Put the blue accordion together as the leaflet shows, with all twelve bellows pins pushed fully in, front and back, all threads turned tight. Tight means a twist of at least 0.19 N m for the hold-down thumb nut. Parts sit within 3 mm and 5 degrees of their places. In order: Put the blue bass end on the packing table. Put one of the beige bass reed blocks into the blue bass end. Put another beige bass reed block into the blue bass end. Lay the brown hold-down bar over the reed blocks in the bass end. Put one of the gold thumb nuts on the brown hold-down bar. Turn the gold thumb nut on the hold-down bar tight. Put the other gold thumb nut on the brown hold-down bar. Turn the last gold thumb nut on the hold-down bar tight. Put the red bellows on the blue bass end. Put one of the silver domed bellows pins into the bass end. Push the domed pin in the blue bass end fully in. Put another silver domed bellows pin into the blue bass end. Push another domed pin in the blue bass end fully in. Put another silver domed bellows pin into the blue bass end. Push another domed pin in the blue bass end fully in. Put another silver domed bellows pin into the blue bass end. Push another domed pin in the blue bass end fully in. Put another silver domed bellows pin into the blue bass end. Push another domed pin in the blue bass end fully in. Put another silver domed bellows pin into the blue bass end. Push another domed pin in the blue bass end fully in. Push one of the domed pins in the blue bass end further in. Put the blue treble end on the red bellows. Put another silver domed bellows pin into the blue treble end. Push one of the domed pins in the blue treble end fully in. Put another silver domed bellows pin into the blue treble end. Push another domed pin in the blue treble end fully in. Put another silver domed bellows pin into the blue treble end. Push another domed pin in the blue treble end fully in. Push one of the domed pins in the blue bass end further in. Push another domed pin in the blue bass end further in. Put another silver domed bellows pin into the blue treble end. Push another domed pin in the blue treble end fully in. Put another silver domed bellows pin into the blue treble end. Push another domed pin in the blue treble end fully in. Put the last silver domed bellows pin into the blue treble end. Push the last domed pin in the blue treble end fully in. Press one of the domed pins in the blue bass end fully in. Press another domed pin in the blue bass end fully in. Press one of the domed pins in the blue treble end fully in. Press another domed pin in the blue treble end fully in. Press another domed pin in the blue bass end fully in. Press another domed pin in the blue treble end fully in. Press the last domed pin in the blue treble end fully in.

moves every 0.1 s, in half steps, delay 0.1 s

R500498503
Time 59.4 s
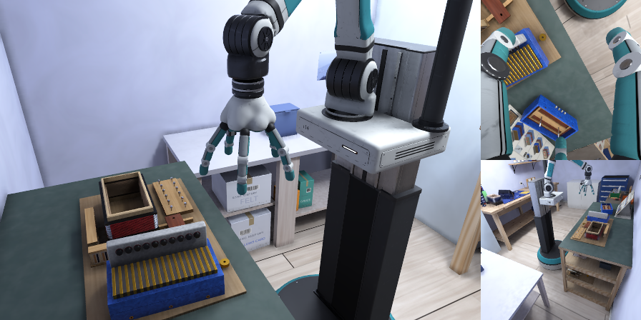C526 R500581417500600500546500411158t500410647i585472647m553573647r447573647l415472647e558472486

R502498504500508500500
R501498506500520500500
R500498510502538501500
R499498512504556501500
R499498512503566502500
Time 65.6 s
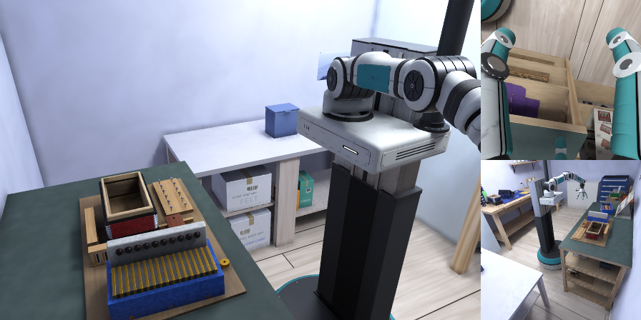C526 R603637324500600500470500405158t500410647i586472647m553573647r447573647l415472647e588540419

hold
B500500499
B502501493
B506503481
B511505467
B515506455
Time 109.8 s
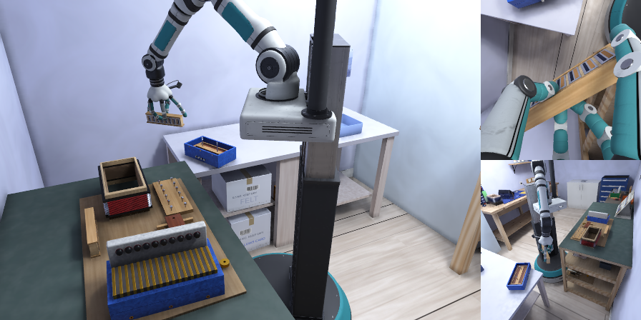C526 R414633642506599515465516408018t500482646i589471645m510514646r490513646l411471645e471503593

R562566606500520500500
R567568599500520500500
R573570594500520500500
R577570589500522500500
R580570584500522500500
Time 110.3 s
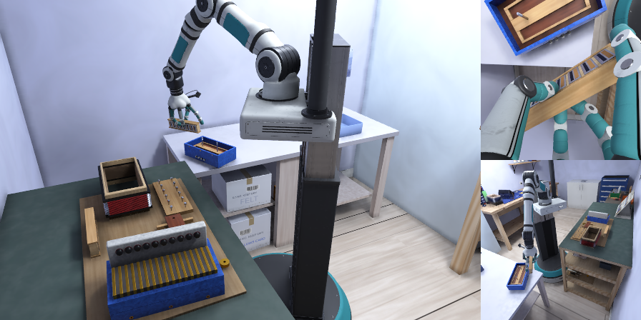C526 R429650666509599512450515415019t500482646i589471645m511513645r490513646l411471645e474514608

R583572576501520498500
R573570559503516500500
R554568541502512501500
R529564521
R514560505
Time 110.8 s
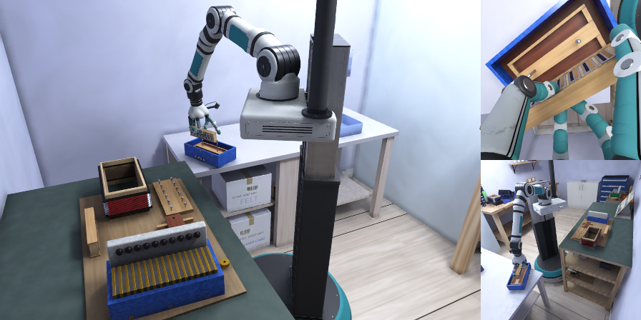C526 R448669684511599510437515424019t500482646i589471645m511513645r490513646l411471645e480531622

R502544497
R502528497
R501512498t500518489m502489496r497487495
hold
hold
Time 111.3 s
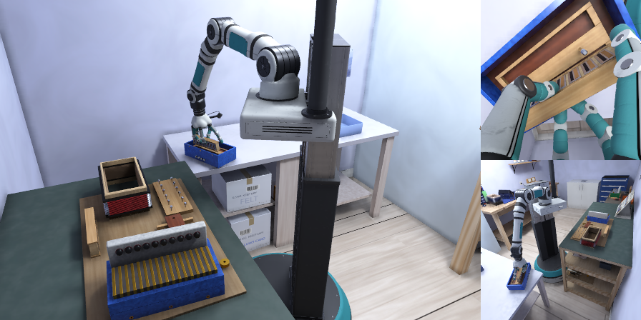C526 R450681685511599510436515424019t500482646i589471645m511514645r490513646l411471645e479540625

hold
hold
hold
R501496496
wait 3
R500500497
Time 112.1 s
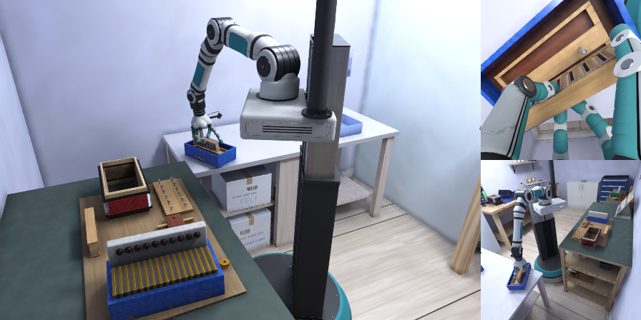C526 R450681685511599510436515424019t500482646i589471645m511514646r490513646l411471645e479539625

R500504497501500498500
R500508497
R502508497502500497500
R502508497
R500508497
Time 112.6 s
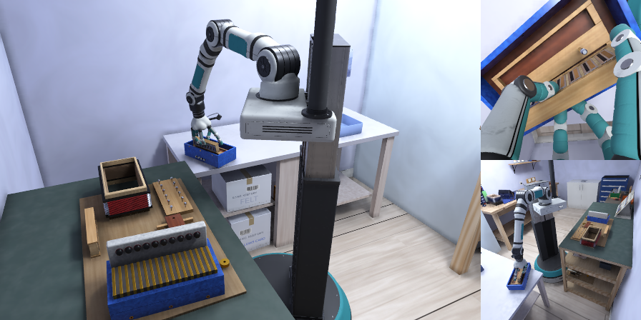C526 R450683684513598511437517425019t500482646i589471645m511514646r489513646l411471645e478542625

R501508498
R501506498
R501506498
R500504497
R498502496
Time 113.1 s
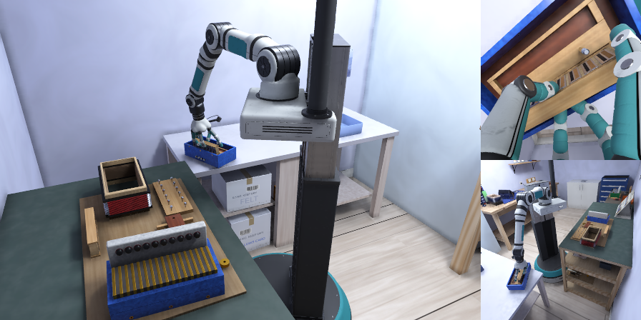C526 R450686684513598511437517425019t500482646i589471645m511514646r490513646l411471645e478544625

R492498497
R494498501497500505500
R499500504492500511500
R505502506490500515500
R505502506490500515500
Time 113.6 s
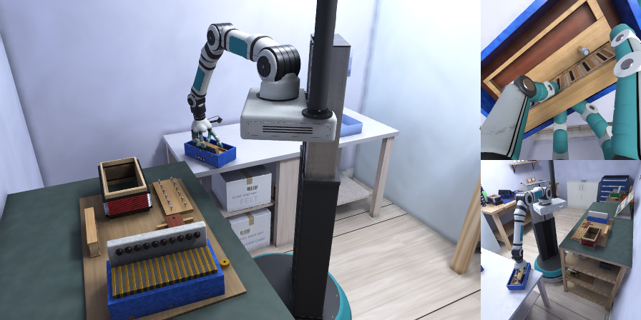C526 R450686684509599507436511424019t500482646i589471645m512514646r489513646l411471645e479545626

R504502505492500511500t500518488m500489495r497488495
R502502504494500508500
R502506504497500505500
R500506503
R500506500
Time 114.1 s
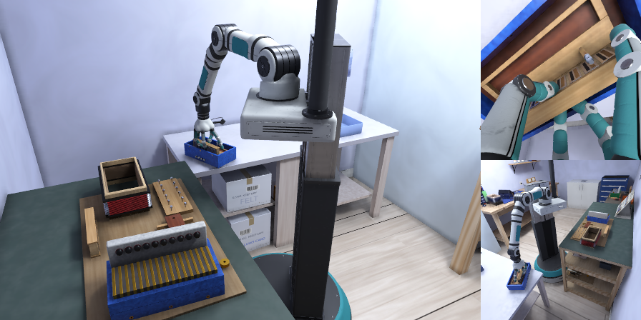C526 R451687685502600502435502424019t500482645i589471645m512513645r489513645l411471645e483546628

hold
hold
R498494499
R498486499t501518490m499490497
R497480498508500496500
R495476497516500492500
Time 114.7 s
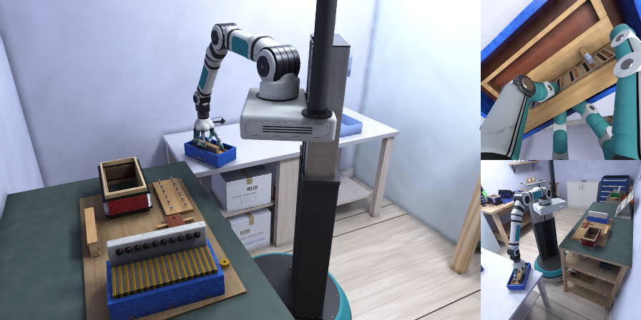C526 R450686685502600502435503424020t500482645i589471645m512514646r488514646l411471645e483545628

R495476494519500491500
R496478495519500491500t501518489m500488495r500488495
R498486496
hold
hold
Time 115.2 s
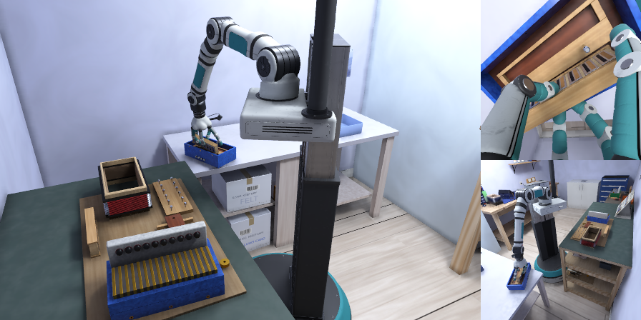C526 R449682685509599515436517425020t500483646i589471645m511514647r488514646l411471645e479539625

R501496498
hold
R504500498495498504500r501488494
R504504498489498509500
R506504499491500509500
hold
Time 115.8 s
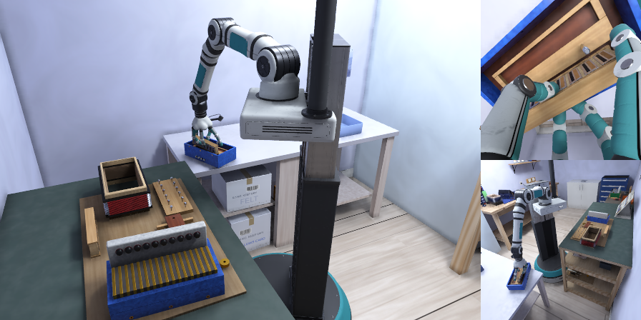C526 R450683685505599510436511424019t500483646i589471645m511514646r488514646l411471645e480540626

hold
R500496497m499488494r502489495
hold
R501498498
R501502498497500500500
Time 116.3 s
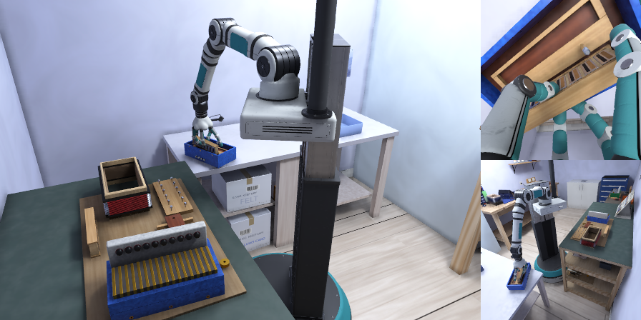C526 R450683685504599510436510424019t500483646i589471645m511514646r488514646l411471645e481540626

R501504498
R501506498
R502506497
R502504497
R502502494
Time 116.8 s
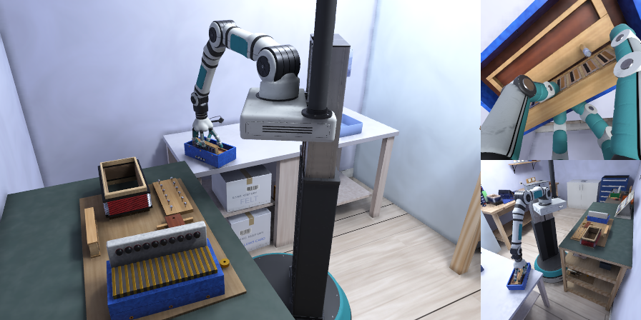C526 R450685685504600508436509424019t500483646i589471645m511514646r488514646l411471645e481542627

R501500491
R503500492495500504500t500517490r503488494
R506500499488500506500
R507504505486500510500
R505504506486500510500
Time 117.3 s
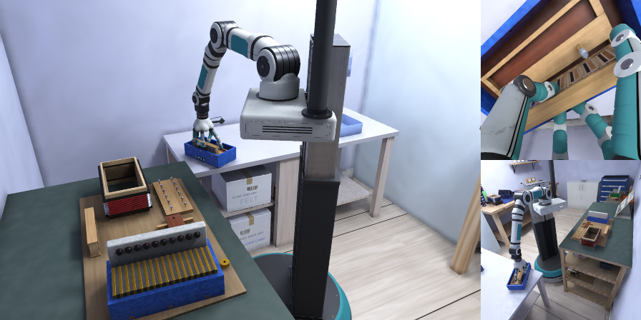C526 R450686684500600502435501424019t500482646i589471645m511514646r488514646l411471645e483544628

R504506505490500507500
R504506505491500506500
R502508504r502490495
R500510500
R500508497
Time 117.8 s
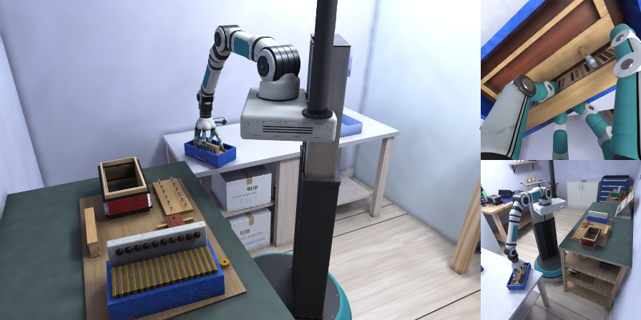C526 R451687686496600495436493424018t500482646i589471645m511513645r489513645l411471645e486547630

R500508497
hold
hold
R500498497
R498488496501500498500
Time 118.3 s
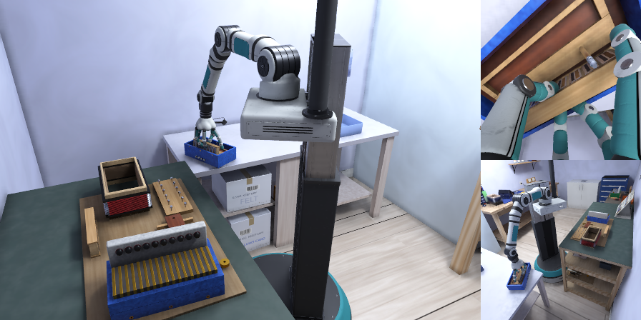C526 R451687686496600495435493424019t500482646i589471645m511513645r489513645l411471645e486547630

R496482495507500493500
R495478494514498488500
R496478492516498484500
R497480493513500485500
R498486496509500491500
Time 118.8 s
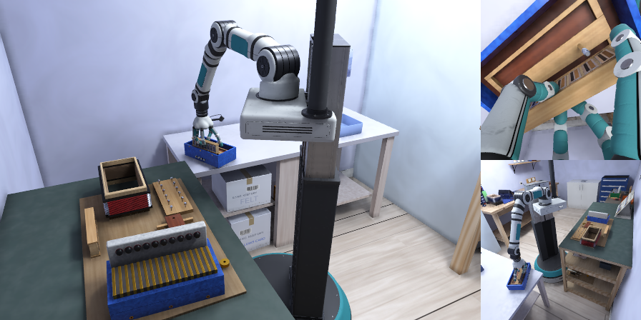C526 R450683685505600503436506423019t500482646i589471645m511514646r489514645l411471645e482543627

R500492497503500495500
hold
hold
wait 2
R502498497
hold
